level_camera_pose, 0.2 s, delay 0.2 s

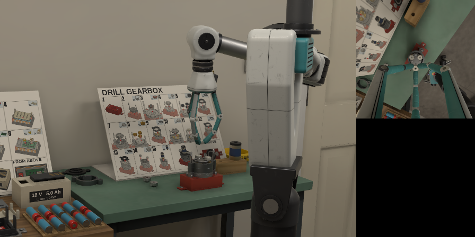R 79 354 1643, 2 100 5, 54 3 -84, 13, tips 0 -13 199, 11 6 200, -12 7 199. Base. Camera 500, 1 18 98, 100 -4 0
R520589661502600505554503416013t500500500i500500500m500500500 B500500500

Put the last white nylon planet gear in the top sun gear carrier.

R519591660502600505553503415000t500503500i495496498m505496498
